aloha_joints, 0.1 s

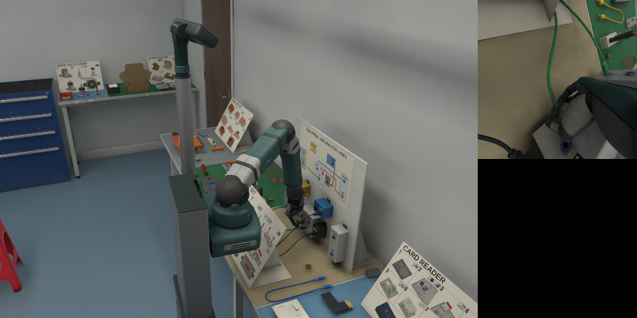R joints -38 64 100 -3 -75, 481 290 901, 45 -39 -81, -15 85 -50, 0, tips 22 37 105, 19 60 108, 6 46 63. Torso joints 859. Base. Camera -252 -1176 2063, 25 86 -44, 96 -27 0
[-0.657, 1.111, 1.748, -0.057, -1.302, 0.01, 0.022, 0.037, 0.105, 0.019, 0.060, 0.108, 0.006, 0.046, 0.063, 0.859, 0.000, 0.000, 0.000]

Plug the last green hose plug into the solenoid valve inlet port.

[-0.653, 1.119, 1.713, -0.043, -1.295, 0.00, 0.021, 0.056, 0.093, 0.023, 0.038, 0.093, 0.006, 0.046, 0.063, 0.859, 0.000, 0.000, 0.000]
